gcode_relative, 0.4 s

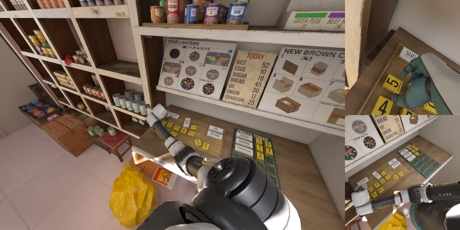R 561 -472 55, 17 4 -98, 34 -94 2, 25, tips 15 19 125, 15 74 125, 6 43 74, -10 40 66, -21 39 59. Base. Head -45 40. Camera 52 -65 660, 54 -54 -65, -71 -71 0

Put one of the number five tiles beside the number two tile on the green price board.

G91 G1 X8.0 Y-3.3 Z-17.8 A0.2 B0.1 C-0.8 S25.6
M100 (index) -0.5 1.2 0.0
